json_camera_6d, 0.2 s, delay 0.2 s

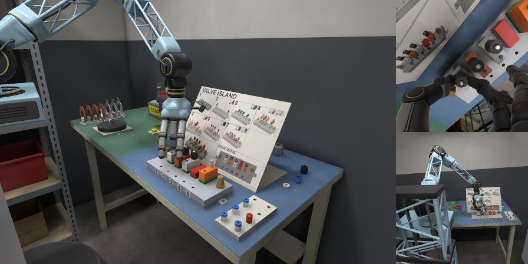R -74 45 888, 0 96 29, -17 29 -94, 20, tips 0 -24 175, 30 95 176, 0 19 178, -30 94 176. Base. Camera 443, 0 -94 -35
{"arm": {"position": [-0.074, 0.045, 0.888], "rotation": [0.985, 0.052, -0.164, -0.172, 0.289, -0.942], "gripper": 0.020, "thumb": [0.000, -0.024, 0.175], "index": [0.030, 0.095, 0.176], "middle": [0.000, 0.019, 0.178], "ring": [-0.030, 0.094, 0.176]}, "base": [0.000, 0.000, 0.000]}

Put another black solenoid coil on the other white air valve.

{"arm": {"position": [-0.074, 0.040, 0.887], "rotation": [0.985, 0.052, -0.164, -0.173, 0.289, -0.942], "gripper": 0.027, "thumb": [0.000, -0.029, 0.175], "index": [0.030, 0.096, 0.176], "middle": [0.000, 0.023, 0.178], "ring": [-0.030, 0.094, 0.176]}, "base": [0.000, 0.000, 0.000]}
